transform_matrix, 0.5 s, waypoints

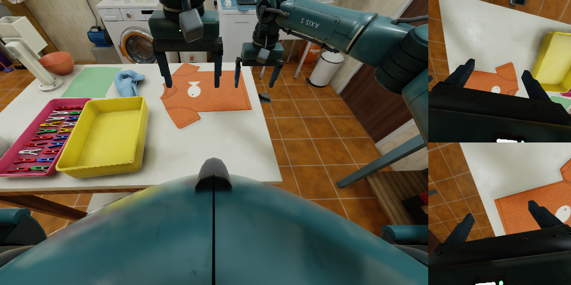R 583 -138 1022, 0 1 -100, -1 100 1, 110. L 418 47 1142, 0 0 -100, 0 100 0, 96. Base. Head 0 55. Camera 101 0 1355, 57 0 -82, 0 -100 0
right matrix: -1.000 -0.012 -0.005 0.583 -0.012 1.000 0.014 -0.138 0.004 0.014 -1.000 1.022; gripper: 0.110
left matrix: -1.000 -0.001 0.001 0.418 -0.001 1.000 -0.001 0.047 -0.001 -0.001 -1.000 1.142; gripper: 0.096
base: 0.000 0.000 0.000
head: -0.002 0.960

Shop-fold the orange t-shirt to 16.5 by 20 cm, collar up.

right matrix: -1.000 -0.012 -0.005 0.591 -0.012 1.000 0.015 -0.137 0.005 0.015 -1.000 0.997; gripper: 0.063
left matrix: -1.000 -0.010 0.000 0.455 -0.010 1.000 0.000 0.076 0.000 0.000 -1.000 1.077; gripper: 0.036
head: -0.003 0.959
